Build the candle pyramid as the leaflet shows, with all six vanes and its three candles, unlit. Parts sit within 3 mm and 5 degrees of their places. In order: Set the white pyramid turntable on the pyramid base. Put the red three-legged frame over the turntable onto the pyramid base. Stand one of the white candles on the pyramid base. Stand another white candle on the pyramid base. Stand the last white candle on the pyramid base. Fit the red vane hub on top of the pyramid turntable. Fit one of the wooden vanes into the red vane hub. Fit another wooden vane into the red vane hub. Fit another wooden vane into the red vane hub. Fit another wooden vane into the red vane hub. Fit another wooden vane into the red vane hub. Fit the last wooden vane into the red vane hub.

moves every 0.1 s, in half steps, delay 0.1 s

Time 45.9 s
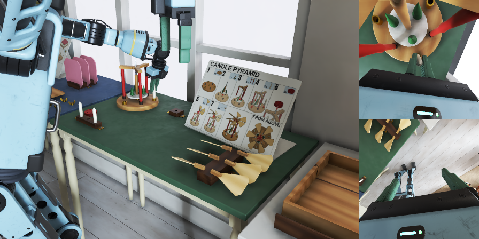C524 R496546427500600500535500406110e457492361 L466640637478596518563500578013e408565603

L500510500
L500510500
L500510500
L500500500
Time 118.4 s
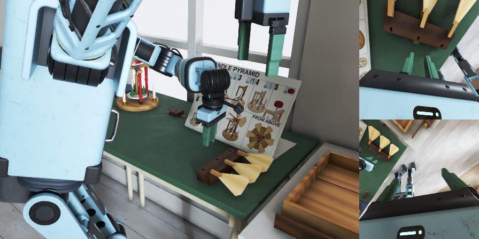C524 R536546405500600500526500403110e490492343 L523635493495600503442500419028e485583557

hold
hold
hold
B500498499
B499492495
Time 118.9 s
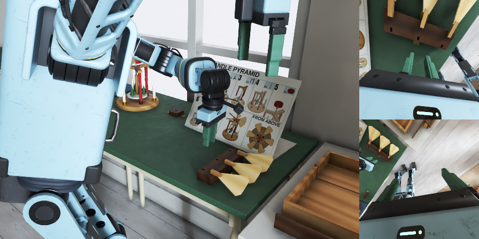C524 R536546405500600500526500403110e490492342 L523635493495600503442500419028e485583557

B498484490
B496476486
B496472484
B496471484
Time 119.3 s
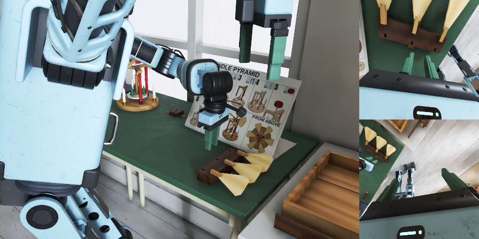C524 R535546394500600500523500403110e486492331 L524636482495600503439499421028e490583545

B496474485
B497481489
B499489493
hold
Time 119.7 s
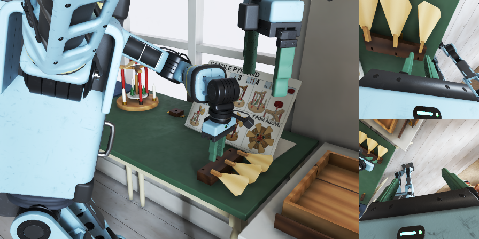C524 R533546378500600500519500402110e483492320 L526635467495600504436500423028e494583534

hold
hold
hold
hold
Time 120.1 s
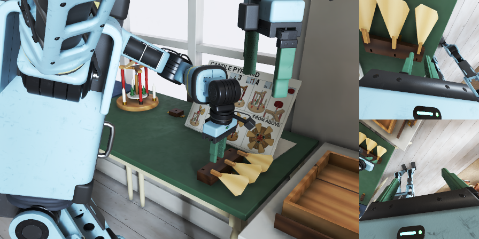C524 R533546379500600500519500402110e483492320 L527636468495600504436500423028e494583534

hold
hold
hold
L500516500
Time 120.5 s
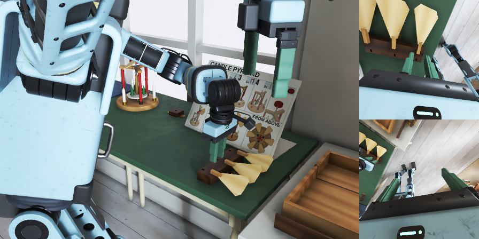C524 R533546379500600500519500402110e483492320 L527635468495600504436500423028e494583534

L500532498
L500534498
L500526498
L500516500
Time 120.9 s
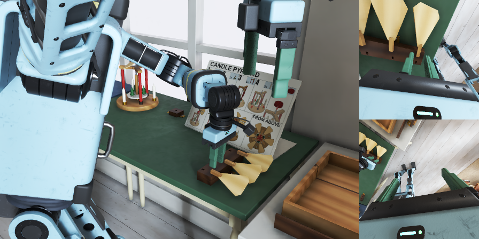C524 R533546379500600500519500402110e483492320 L527641467495600504436500423028e492585533

L500508500
L500504500
hold
hold
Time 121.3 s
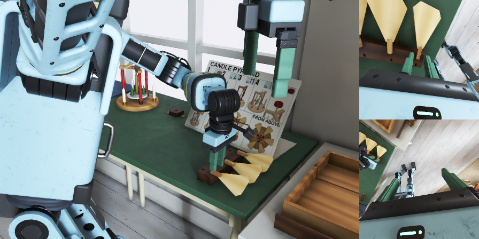C524 R533546379500600500519500402110e483492320 L527643467495600504436500423028e492586533

hold
L502516500498500500497
L502530500498500500497
L502530500
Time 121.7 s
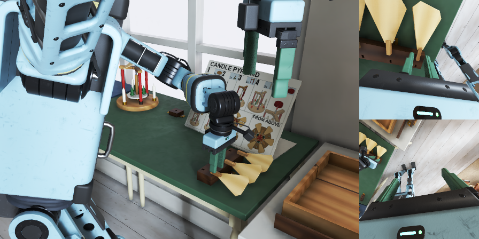C524 R533546379500600500519500402110e483492320 L527646467495600503436499423025e491587533

L502518498
L500512498
L500508500
hold
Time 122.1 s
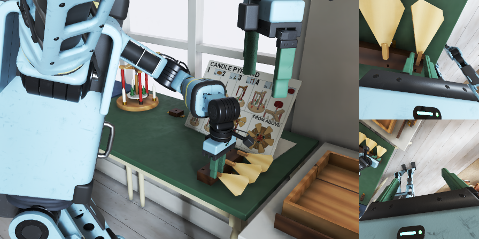C524 R533546379500600500519500402110e483492320 L527650467495600503436499423025e491588532

hold
L500500500500500498475
hold
hold
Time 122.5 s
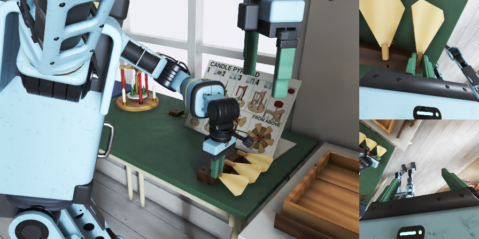C524 R533546379500600500519500402110e483492320 L527650467496600503436500423010e491588532

hold
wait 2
L500478500
L500456500
L497438504500498500500
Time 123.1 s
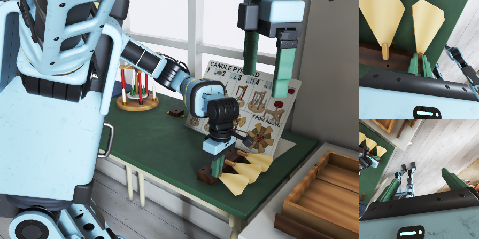C524 R533546379500600500519500402110e483492320 L527646467496600503436500423009e491587533

L494432511500492502500
L485432540500470502500
L472436572500448500500e470482572
L463440593500436500500e457472590
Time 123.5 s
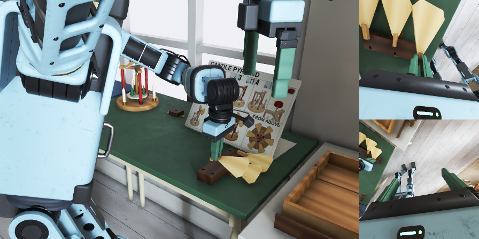C524 R533546378500600500519500402110e483492320 L525632473496600502449499414009e489583543

L460442599500430500500e452458596
L459440601500426500500e442458594
L459442601500426500500
L460444599500428500500
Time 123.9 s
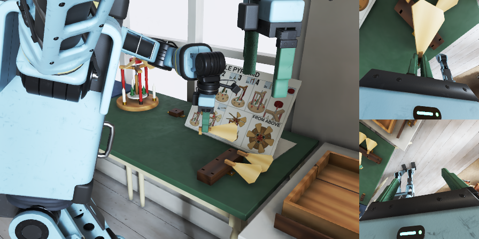C524 R533546379500600500519500402110e483492320 L517619495496600499499499400009e477575563

L457442600500428500500
L457442600500428502500
L459444601500428502500
L459446601500428500500
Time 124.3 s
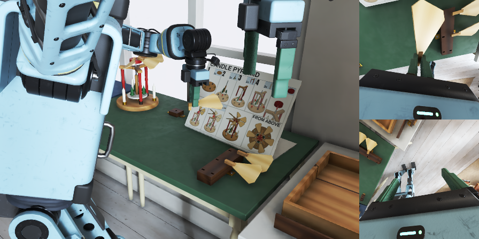C524 R533546379500600500519500402110e483492320 L508606517497600497552499414009e459566578

L455448600502426500500
L453454602502426500500
L451456603500426500500
L447460603500426500500
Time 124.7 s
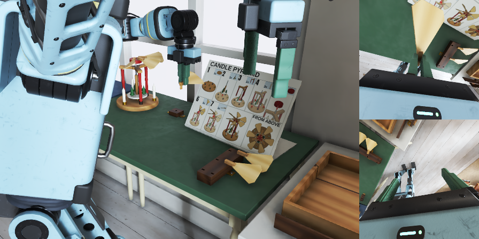C524 R533546379500600500519500402110e483492320 L499596540499600497589499455009e435551587

L445464604502426500500
L443470604502426500500
L441474604502426500500
L437480603502426500500e410424469
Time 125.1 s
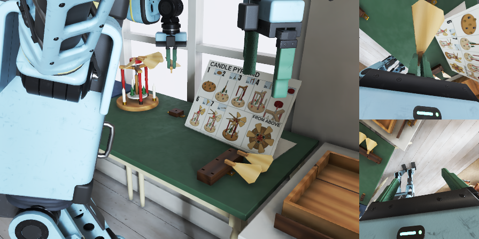C524 R533546379500600500519500402110e483492320 L488588563501600497599500511009e411532586

L435484603500426500500e421436465
L431488602500426500500e429450464
L429492602502428500500
L429498602502428500500
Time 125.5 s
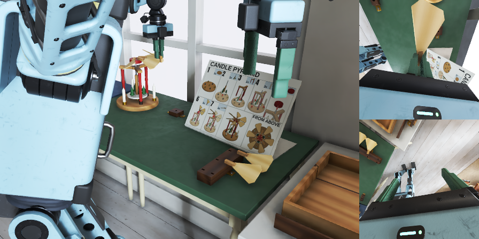C524 R533546379501600500519500402110e482492320 L474585585502600498578500562009e395520579

L427502600502428500500
L427502598502428500500
L425502597500428502500
L425504597500430502500e491498494
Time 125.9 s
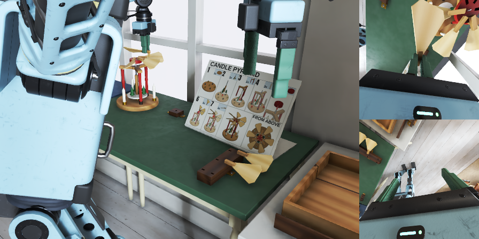C524 R533546379500600500519500402110e483492320 L459585608502600499534500594009e389515574

L425504597502430502500e498504500
L433504590502434500500
L440506579502442500500
L454514561502456502500
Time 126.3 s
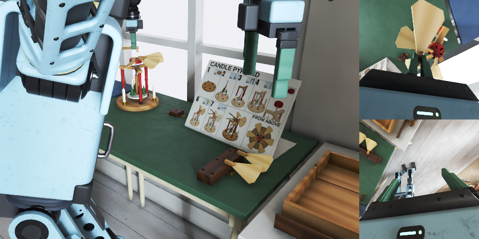C524 R533546379500600500519500402110e483492320 L444586628502600500483500599009e390516575

L469526542500470502500
L487532520500484500500
L497530506
L502522498
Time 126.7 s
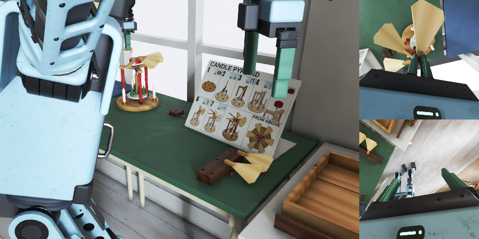C524 R533546379500600500519500402110e483492320 L438592636501600500464500593009e392519577

L502512500
L500504500
hold
hold
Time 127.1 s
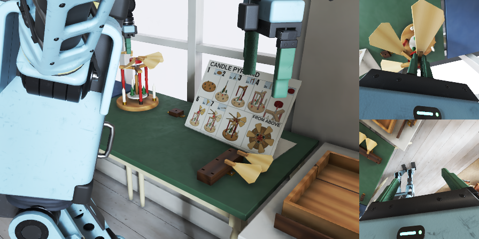C524 R533546379500600500519500402110e483492320 L438594636501600500464500593009e392519577

hold
L500502500
L500506500500498500500
L500510500
L500510500
L500510500
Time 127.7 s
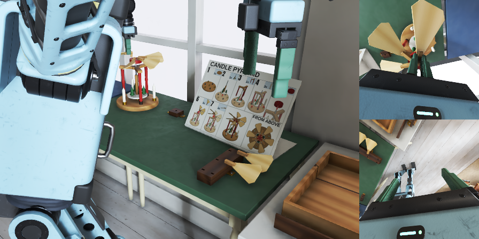C524 R533546379500600500519500402110e483492320 L438596636501600500463500593009e392519577

L500510500
L500510500
L500510500
L500510500
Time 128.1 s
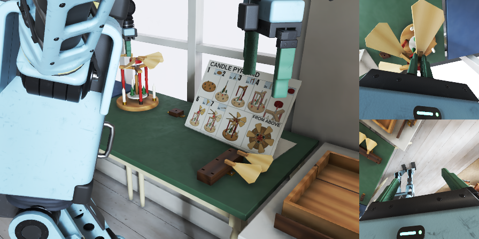C524 R533546379500600500519500402110e483492320 L438598636501600500463500593009e393520577

L500510500
L500510500
L500510500
L500510500
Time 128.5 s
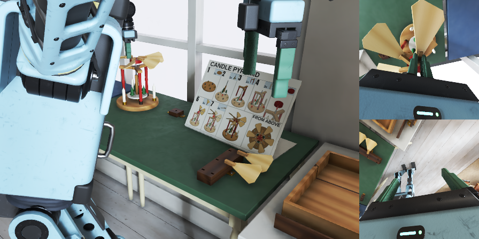C524 R533546379500600500519500402110e483492320 L438600636501600500463500593009e393521578

L500510500
L500508500
hold
L500500500
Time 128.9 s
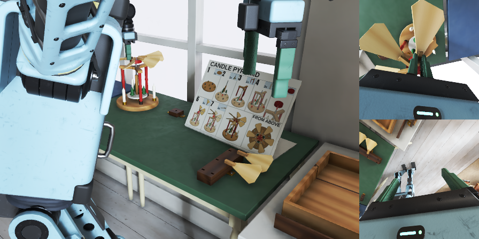C524 R533546379500600500519500402110e483492320 L438601636501600501463500593009e393521578

hold
hold
hold
hold
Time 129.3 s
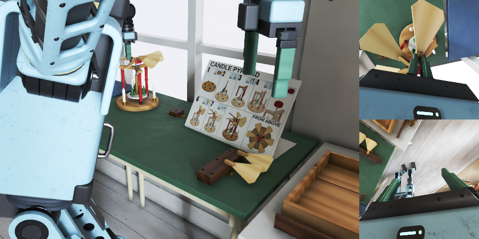C524 R533546379500600500519500402110e483492320 L438601636501600500463500593009e393521578

hold
L500500500500500500511
hold
hold
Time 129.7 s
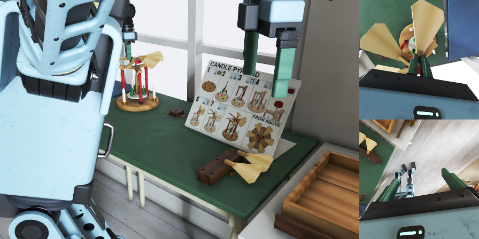C524 R533546379500600500519500402110e483492320 L438601636501600500463500593020e393521578

hold
hold
hold
L500480500
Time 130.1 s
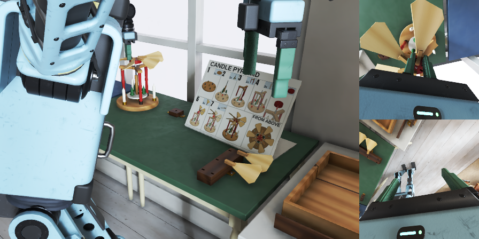C524 R533546379500600500519500402110e483492320 L438601636501600500463500593020e393521578

L503462496500502500508
L515460484500512500500
L529470468500526500500
L549482447500544500500
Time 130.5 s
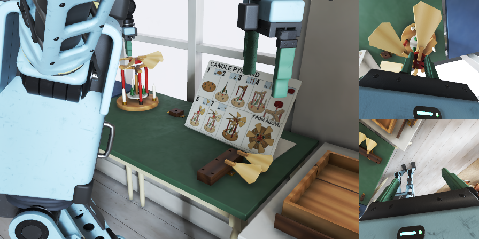C524 R533546379501600500519500402110e483492320 L440594634501600500469500595028e392518576

L566492430500558500500
L578496417500568500500
L583496410498574500500
L583496410498574500500
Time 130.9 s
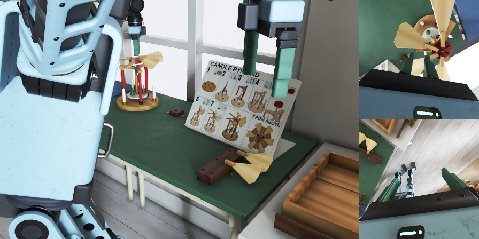C524 R533546379500600500519500402110e483492320 L455592617501600500515500599028e392517576

L585496411498574500500e521524518
L586498407498576500500e529530523
L586500407498576498500e540536527
L584504406498576498500e550544530
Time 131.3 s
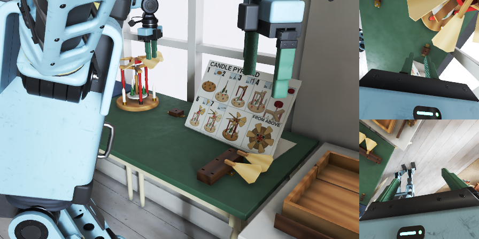C524 R533546379500600500519500402110e483492320 L473591597501600499566500575028e399523581

L580508406498578500500
L578512405500578500500
L577520401498578500500
L575524401498578500500
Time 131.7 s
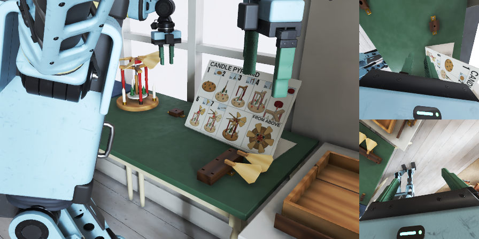C524 R533546379500600500519500402110e483492320 L489593575501600498597500525028e415536587

L573530400498578500500
L569534402500578502500
L565538401500578500500
L561544400498578500500e603566478
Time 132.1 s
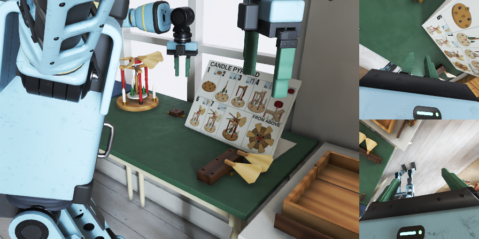C524 R533546379500600500519500402110e483492320 L504600553498600497594500466028e438555586

L559550400498578502500
L556552404500576500500
L554556403500576500500
L550558405500576500500
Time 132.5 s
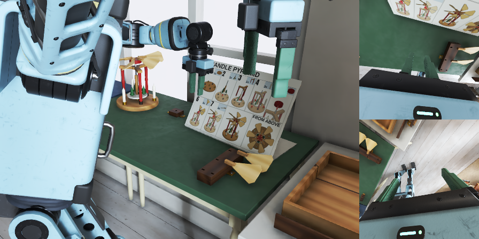C524 R533546379500600500519500402110e483492320 L516611531496600498559500419028e459568577

L550560403498576502500
L550560403498576502500
L550560403500576500500e578528432
L550562403500576500500e575522427
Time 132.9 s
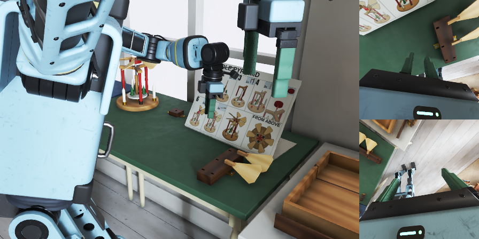C524 R533546379500600500519500402110e483492320 L527624510494600499505500400028e477576562

L550560405500574500500
L547554410500570500500
L541550422500562500500
L532548442498546498500
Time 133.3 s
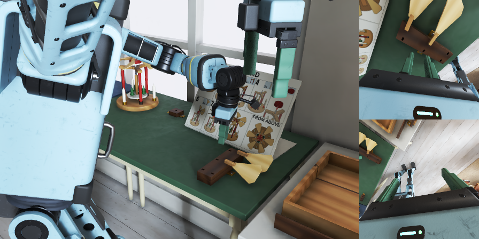C524 R533546379500600500519500402110e483492320 L536637489494600503452500412028e490580544

L520548463498530498500
L511542484500516500500
L503534494
L500522500
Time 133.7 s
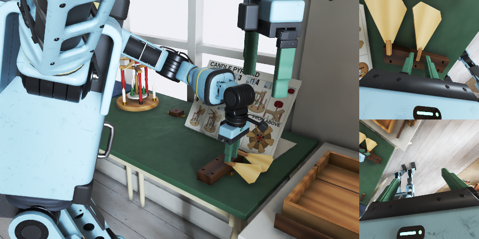C524 R533546379500600500519500402110e483492320 L540646482495600504435500424028e492583538

L500512502
L500504502
hold
hold
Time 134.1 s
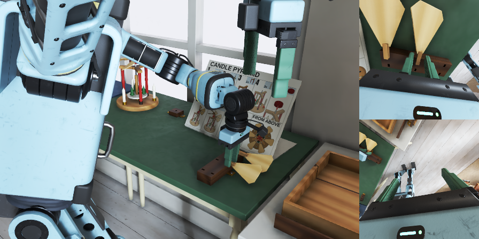C524 R533546379500600500519500402110e483492320 L540649482495600504436500424028e492584537

L500506500
L500508500498500498472
L500506500
hold
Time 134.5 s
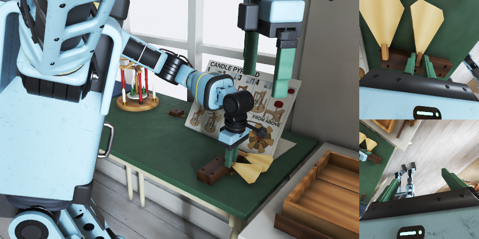C524 R533546379500600500519500402110e483493320 L540650482496600503436500424010e491584538

L500500500
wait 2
L498480502500498500500
L495462507500496500500
L480456525500484500500
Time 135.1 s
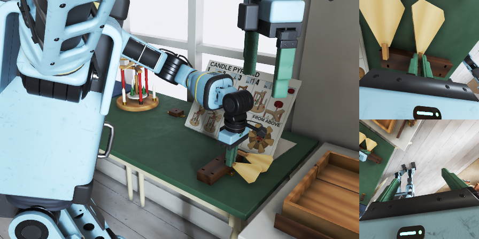C524 R533546379500600500519500402110e483492320 L540647482496600503436500423009e491583540

L460460544500472500500e473486556
L443458562500460500500e456486574
L435454575500452500500e440486581
L428450581500446500500e428482583
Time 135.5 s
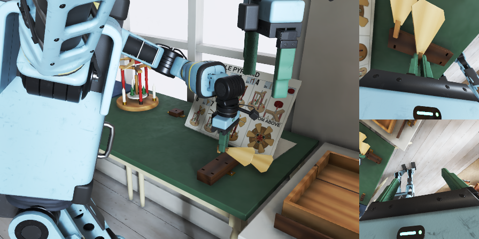C524 R533546379500600500519500402110e483493320 L531638494496600502456500410009e482580555

L428448581500444500500
L426448583500444502500
L426450583498446502500
L428450583500446500500
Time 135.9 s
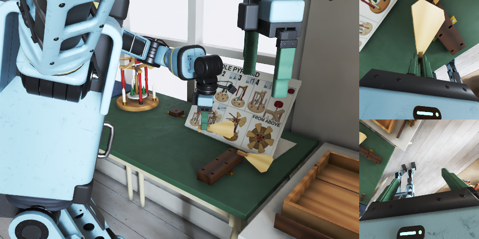C524 R533546379500600500519500402110e483492320 L515626512496600500496500400009e464574572

L427448585500444500500
L427448587500444500500
L429452588500444500500
L429452588500444500500
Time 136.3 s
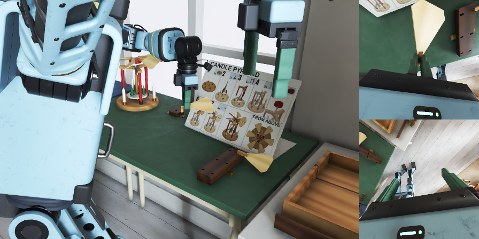C524 R533546379500600500519500402110e483492320 L500615531497600498537500407009e441560585

L431454590500446500500
L432456592500446500500
L434458593500446500500
L436458597500444500500e397402475
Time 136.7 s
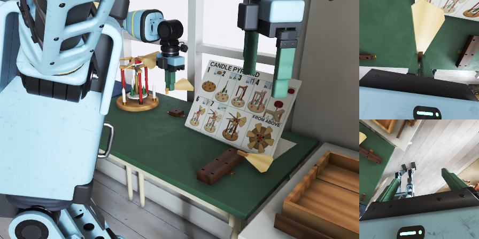C524 R533546379500600500519500402110e483492320 L486605551498600498572500431009e415537587

L435460599500444500500e408418465
L437464599502444500500e417432462
L439466602502446500500
L441468604502446500500
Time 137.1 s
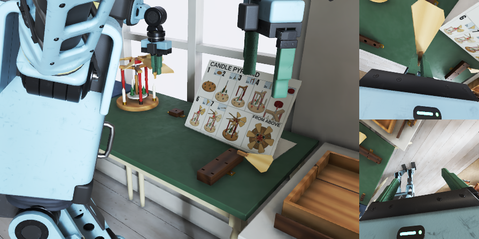C524 R533546379501600500519500402110e482492320 L473597573499600498594500467009e397521579

L443470604500446500500
L444470606500444500500
L446472605502446500500e480490485
L446474607502444500500
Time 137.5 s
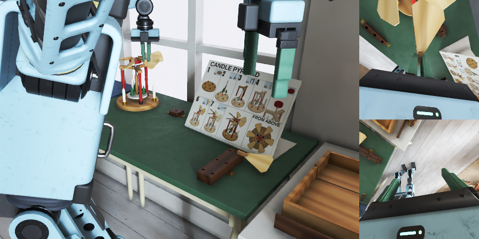C524 R533546379500600500519500402110e483492320 L461590597500600497600500509009e389516574

L446476607502446500500
L446476609502446502500
L446476609502446502500
L448476607502446500500
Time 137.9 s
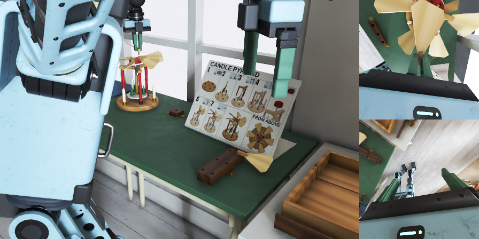C524 R533546379500600500519500402110e483492320 L450585621501600498588500548009e391515575

L451480603502448500500
L460502587502456502500
L470528562502468502500
L485548532502484500500
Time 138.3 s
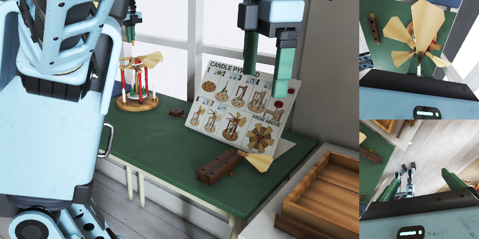C524 R533546379500600500519500402110e483492320 L440583641501600499565500576009e397520579

L496554512
L502548500
L502536498
L502524498
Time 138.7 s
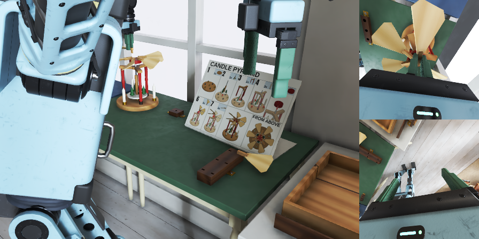C524 R533546379500600500519500402110e483492320 L439593644501600500561500579009e398523580

L500512500
hold
L500500500
hold
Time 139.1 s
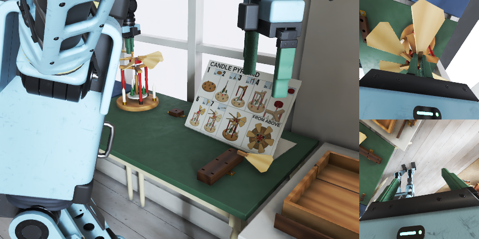C524 R533546379500600500519500402110e483492320 L439596644501600500562500579009e398523581

hold
L500502500
L500504500500500502500
L500508500
L500508500500502502500
